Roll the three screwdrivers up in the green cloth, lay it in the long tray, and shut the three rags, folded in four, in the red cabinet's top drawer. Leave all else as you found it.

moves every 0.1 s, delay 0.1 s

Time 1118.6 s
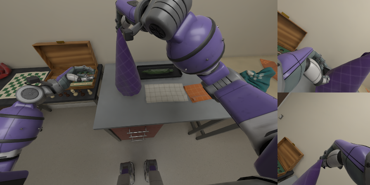C555 R484537349465579551456438565000t515548624i528549625m506553626r490543556e571560299 L441580334594526524525501403025t515474624i524433625m506433625r490460566e399585226 E495555

R502500498500486501500
R503499499500487501500
R502500499500487500500
R502499498500486500500
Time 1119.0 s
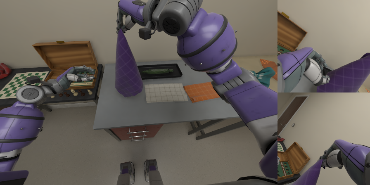C555 R484537348456578544445438555000t515548624i528549625m507552626r490543556e578558297 L441581335594526524525500403025t515474624i524433625m506433625r490460566e399585226 E495555

R502499498500486501500
R502499499500486501500
R502500499500487501500
R502500499500487500500
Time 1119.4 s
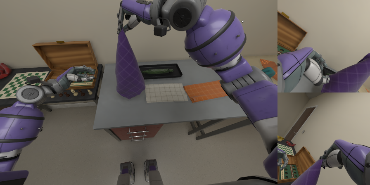C555 R484537347448578534435437543000t515548624i528549625m506552626r490543556e583556296 L441581335594526524525501403025t515474624i524433625m506433625r490460566e399585226 E495555

R502500499500486500500
R502499499500486501500
R502499499500487501500
R501500499500486500500
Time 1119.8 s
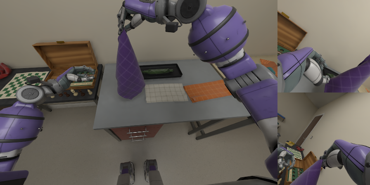C555 R485537346442578524428437530000t515548624i528549625m506552626r490543556e584554296 L441581335594526524525501403025t515474624i524433625m506433625r490460566e399585226 E495555

R500500499500486500500
R501500499500487500500t503529486
R501499498500487500500
R501499498500487500500
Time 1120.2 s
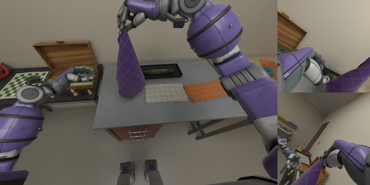C555 R485537346438577512424437515000t515548624i528549625m506552626r490543556e581555298 L441581335594526524525500403025t515474624i524433625m506433625r490460566e399585226 E495555

R501499499500486501500
R501500499500486501500
R501500499500487500500
R501500499500487500500
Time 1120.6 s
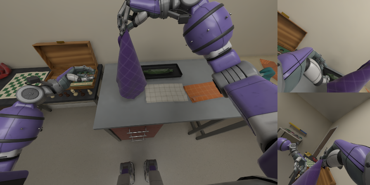C555 R486537344436577499423436499000t515548624i528549625m506552626r490543556e575554300 L441581335593526524525500403025t515474624i524433625m506433625r490460566e399585226 E495555

R501499499500487500500
R501500499500487500500
R500500499500487500500
R500500499500489500500
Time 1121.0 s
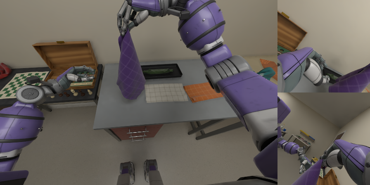C555 R486536343437576487425435484000t515548624i528550625m506552626r490543556e568552304 L441581335593526524525501403025t515474624i524433625m506433625r490460566e399585226 E495555

R500499499500492500500
hold
R500500500500499499500
hold
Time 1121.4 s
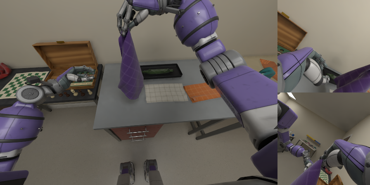C555 R487536343438576479428435475000t515548624i528550625m507552626r490543556e564549306 L441581335594526524525500403025t515474624i524433625m506433625r490460566e399585226 E495555

R500500500
hold
hold
hold
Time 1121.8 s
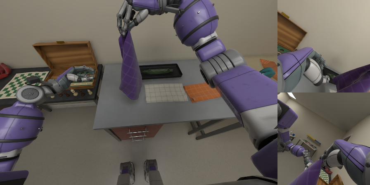C555 R487536343439577479428436475000t515548624i528550625m507552626r490543556e564549306 L441581335594526524525500403025t515474624i524433625m506433625r490460566e399585226 E495555

hold
hold
hold
hold
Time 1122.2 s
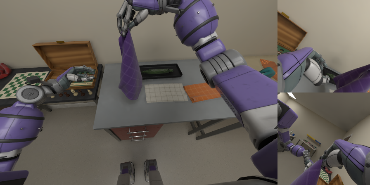C555 R487536343439577479428436475000t515548624i528550625m507552626r490543556e564549306 L441581335594526524525501403025t515474624i524433625m506433625r490460566e399585226 E495555

hold
hold
hold
hold
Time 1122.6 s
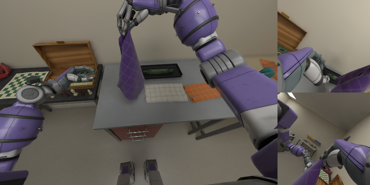C555 R487536343439577479428436475000t515548624i528550625m507552626r490543556e564549306 L441581335594526524525501403025t515474624i524433625m506433625r490460566e399585226 E495555

hold
hold
hold
hold
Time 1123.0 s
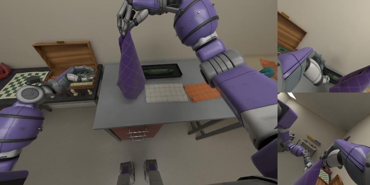C555 R487536343439577479428436475000t515548624i528550625m507552626r490543556e564549306 L441581335594526524525501403025t515474624i524433625m506433625r490460566e399585226 E495555

hold
hold
hold
hold
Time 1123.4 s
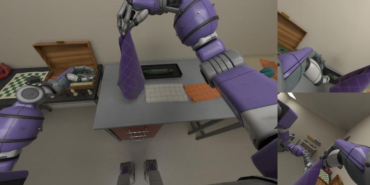C555 R487536343439577479428436475000t515548624i528550625m507552626r490543556e564549306 L441581335594526524525501403025t515474624i524433625m506433625r490460566e399585226 E495555

hold
L502504505500502500500
L505507511500504500500
L507511517500505500500
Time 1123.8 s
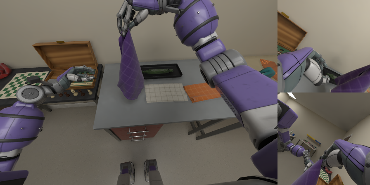C555 R487536343439577479428436475000t515548624i528550625m507552626r490543556e564549306 L441581335594526523524501403025t515474624i524433625m506433625r490460566e400586228 E495555

L507513520500506500500
L508514521499507500500
L508513521499507500500
L509514522500506500500
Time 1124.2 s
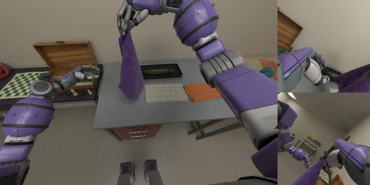C555 R487536343439577479427436475000t515548624i528550625m507552626r490543556e564549306 L445586343596526514515500401025t515474624i524433625m506433625r490460566e404587238 E495555

L509514522500506500500
L509514521500507501500
L508513521500507501500
L507511517500505500500
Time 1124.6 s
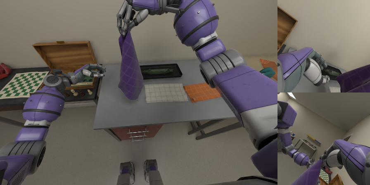C555 R487536343439577479427436475000t515548624i528550625m507552626r490543556e564549306 L448592351597526504504500400025t515474624i524433625m506433625r490460566e409587251 E495555

L505507512500503500500
L502504506
hold
hold
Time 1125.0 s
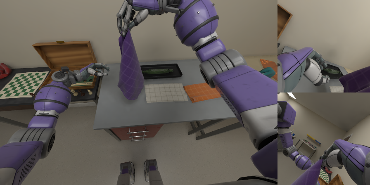C555 R487536343439577479428436475000t515548624i528550625m507552626r490543556e564549306 L451595357597526499498500400025t515474624i524433625m506433625r490460566e413586260 E495555

hold
hold
hold
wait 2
R500493499e494498499 L500493500501500500500e503497501
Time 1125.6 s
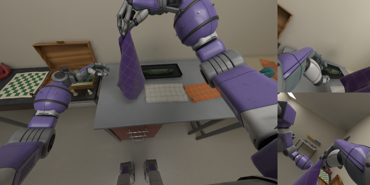C555 R487536343439577479428436475000t515548624i528550625m507552626r490543556e564549306 L451596357597526499499500400025t515474624i524433625m506433625r490460566e413586260 E495555

R500482498501500500500e485492496 L500481501e509488502
R500472497502500500500e478481492 L500471501502500500500e513478504
R500471498502500500500e477474490 L500470500e514472504
R500475499e478471488 L501475500e514471503
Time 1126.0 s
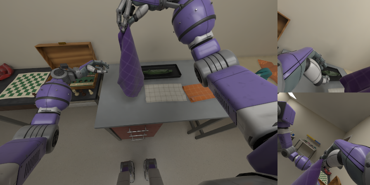C555 R486533345439577481428436474000t515548624i528550626m506552626r490543556e558549308 L450592360597526499499502400025t515474624i524433625m506433625r490460566e416585264 E495555

R500483501499500500500e479469487 L501483500e515471504
R500494503498500499500e480470485 L501495499499500501500e516471504
R500505504498500499500e485484491 L501507498497500500500e512484503
R499507502 Le506496502
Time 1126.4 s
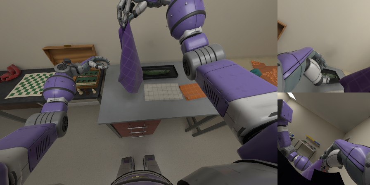C555 R486534355439576480428436474000t515548624i528550626m506552626r490543556e548546312 L450593370597526499499502400025t515474624i524433625m506433625r490460566e421582275 E495555

R500506502499500499500
L499495501501500501500
hold
L500499500
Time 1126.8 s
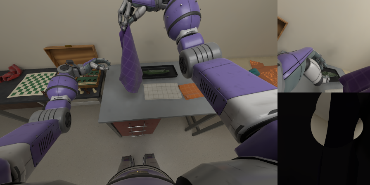C555 R485537357439577479428436475000t515548624i528550626m507552626r490543556e546546312 L450596371597526499499500400025t515474624i524433625m506433625r490460566e423582276 E495555

hold
hold
hold
hold
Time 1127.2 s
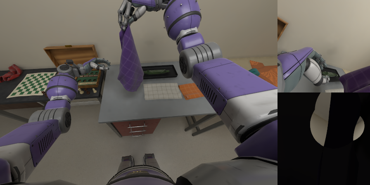C555 R485537357439577479427436475000t515548624i528550626m507552626r490543556e547546312 L450596371597526499499500400025t515474624i524433625m506433625r490460566e423582276 E495555

hold
hold
hold
hold
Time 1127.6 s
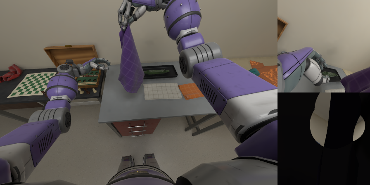C555 R485537357439577479427436475000t515548624i528550626m507552626r490543556e547546312 L450596371597526499499500400025t515474624i524433625m506433625r490460566e423582276 E495555

hold
hold
hold
hold
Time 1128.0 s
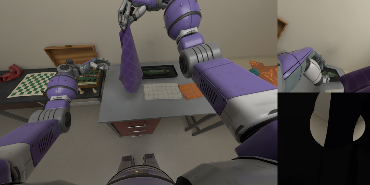C555 R485537357439577479427436475000t515548624i528550626m507552626r490543556e547545312 L450596371597526499499500400025t515474624i524433625m506433625r490460566e423582276 E495555

L500500500
hold
hold
hold
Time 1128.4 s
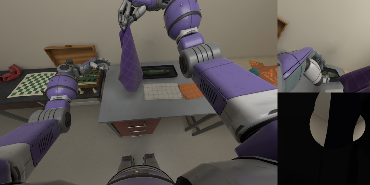C555 R485537357439577479427436475000t515548624i528550626m507552626r490543556e547545312 L450596371597526499499500400025t515474624i524433625m506433625r490460566e423582276 E495555

hold
hold
hold
hold
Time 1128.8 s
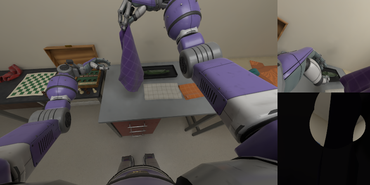C555 R485537357439577479427436475000t515548624i528550626m507552626r490543556e547545312 L450596371597526499499500400025t515474624i524433625m506433625r490460566e423582276 E495555

hold
hold
hold
hold
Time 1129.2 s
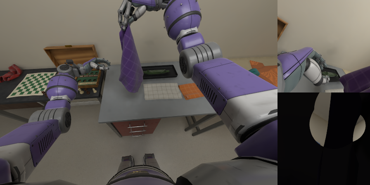C555 R485537357439577479427436475000t515548624i528550626m507552626r490543556e547545312 L450596371597526499499500400025t515474624i524433625m506433625r490460566e423582276 E495555

hold
hold
hold
hold
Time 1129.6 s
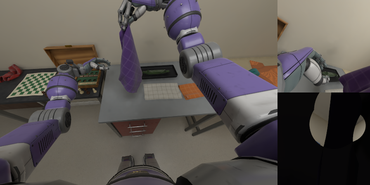C555 R485537357439577479427436475000t515548624i528550626m507552626r490543556e547545312 L450596371597526499499500400025t515474624i524433625m506433625r490460566e423582276 E495555

hold
hold
hold
hold
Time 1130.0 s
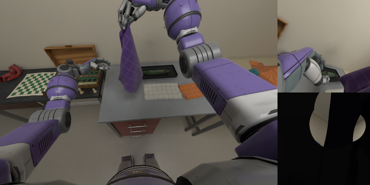C555 R485537357439577479427436475000t515548624i528550626m507552626r490543556e547545312 L450596371597526499499500400025t515474624i524433625m506433625r490460566e423582276 E495555

hold
hold
hold
hold
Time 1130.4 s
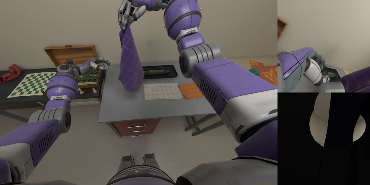C555 R485537357439577479427436475000t515548624i528550626m507552626r490543556e547545312 L450596371597526499499500400025t515474624i524433625m506433625r490460566e423582276 E495555

R500497501500503500500 L499503495501499497500
R500494501500506501500 L498505490501497494500
R500491501500508501500e514509498 L498508485501495492500
R501488501500510501500e519507498 L499510482502495490500
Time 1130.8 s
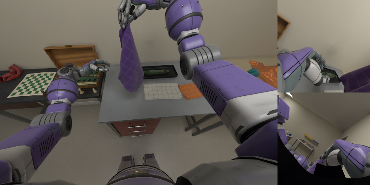C555 R485535357438576483427435479000t515548624i528550626m507552626r490543556e548547312 L449597368598521502502501400025t515474624i524433625m506433625r490460566e423585273 E495555

R501488502500511501500e519506498 L500512481502494489500
R500488503500511501500e515506497 L500512481502494489500
R500490503499511501500 L501514482502494489500
R500488503500511501500 L501515482502494488500
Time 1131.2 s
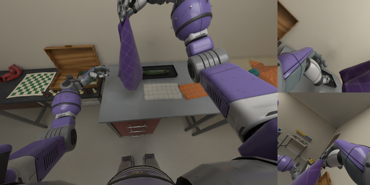C555 R485530359435576493425435491000t515548624i528550626m506552626r490543556e555549311 L449602360599506511511503401025t515474624i524433625m506433625r490460566e427593263 E495555

R500488503500511501500 L504517482502494488500
R500488504500511501500 L506519483502494489500
R500488504500511501500 L508519484502494489500
R499488504500511501500 L508519485502494489500
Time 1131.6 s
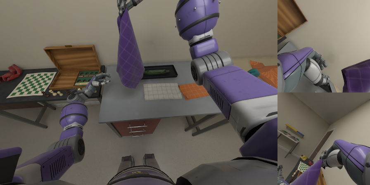C555 R485525361434575503425434504000t515548624i528550626m507552626r490543556e558551310 L451609353597489520520503402025t515474624i524433625m506433625r490460566e435599254 E495555

R499490504500511501500 L509518485502495489500
R500491503500511501500 L511516485502495489500
R500492503500508501500 L514513486501496492500
R500494502500506500500 L516511488501497495500
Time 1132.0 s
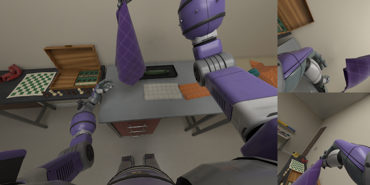C555 R485521362435574514427433515000t515548624i528550626m507552626r490543556e561552309 L455615347592473527529502404025t515474624i524433625m506433625r490460566e444602249 E495555

R499495502500504500500 L518509490501498496500e513503489
R499495502501503500500 L521509490500498496500e510503488
R500496502500503500500 L519506492500499497500e508502489
L515503495501499498500e506501493
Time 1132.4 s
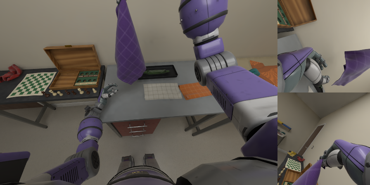C555 R485519364436574518428433519000t516548624i528550626m507552626r490543556e561551309 L463619343590468530532500405025t515474624i524433625m506433625r490460566e450604244 E495555

R500500501500501500500 L508502497
L503501499
hold
hold
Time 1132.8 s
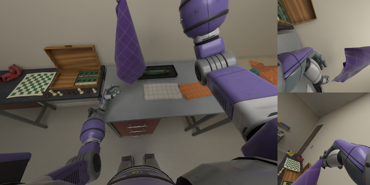C555 R485518364436574519428433520000t516548624i528550626m507552626r490543556e561551309 L465620342589466530532501405025t515474624i524433625m506433625r490460566e451604242 E495555

hold
hold
hold
hold
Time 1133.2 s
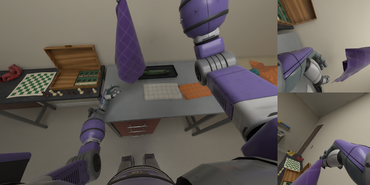C555 R485518364436574519428433520000t516548624i528550626m507552626r490543556e561551309 L465620342589466530532501405025t515474624i524433625m506433625r490460566e451604243 E495555

hold
hold
hold
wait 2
Le496500498
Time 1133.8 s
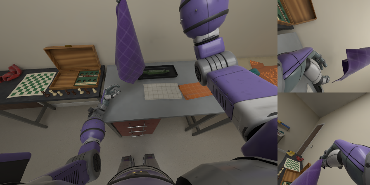C555 R485518364436574519428433520000t516548624i528550626m507552626r490543556e561551309 L465620342589466530532501405025t515474624i524433625m506433625r490460566e451604243 E495555

Le487500496
Le481500494
Le478499495
Le478499496
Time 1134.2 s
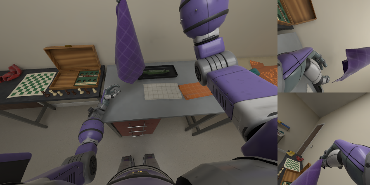C555 R485518364436574519428433520000t516548624i528550626m507552626r490543556e561551309 L465619342589466530532501405025t515474624i524433625m506433625r490460566e446604241 E495555

Le478497497
L502500500e484498498
L508498500500498499500
L515497500500496498500
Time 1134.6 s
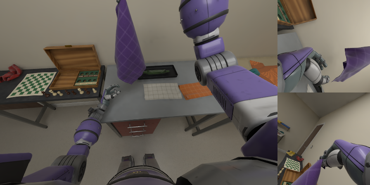C555 R485518364436574519428433520000t516548624i528550626m507552626r490543556e561551309 L466619342589466530532501405025t515474624i524433625m506433625r490460566e438604240 E495555

L521495501501494497500
L523494501502493497500
L523496501501493497500
L520495501501493498500
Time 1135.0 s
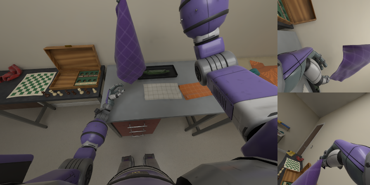C555 R485518364436574519428433520000t516548624i528550626m507552626r490543556e561551309 L473618342585463536540501408025t515474624i524433625m506433625r490460566e446605237 E495555

L517495501501495498500e515500496
L515495501501497499500e507500498
L513495502e503500500
L513495503e502500501
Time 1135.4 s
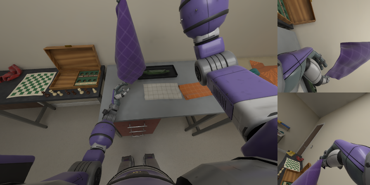C555 R485518364436574519428433520000t516548624i528550626m507552626r490543556e561551309 L481615343581460542546501411025t515474624i524433625m506433625r490460566e453605236 E495555

L512495505e501499503
L511495506e501499505
L509495507e501499505
L508496507e500500505
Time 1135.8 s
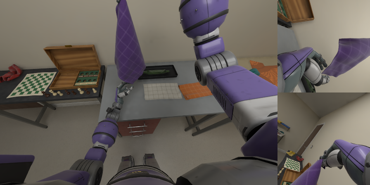C555 R485518364436574519428433520000t516548624i528550626m507552626r490543556e561551309 L486613345581460542547501412025t515474624i524433625m506433625r490460566e454605237 E495555

L506496507e499500506
L504496507e498499506
L502496506e499499505
L501498504e500499504
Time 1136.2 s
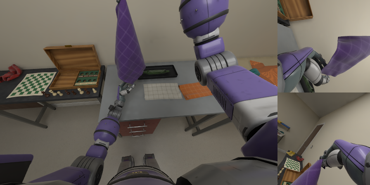C555 R485518364436574519428433520000t516548624i528550626m507552626r490543556e561551309 L489611348581460542547501412025t515474624i524433625m506433625r490460566e454605239 E495555

Le500500502
L500499501
hold
hold
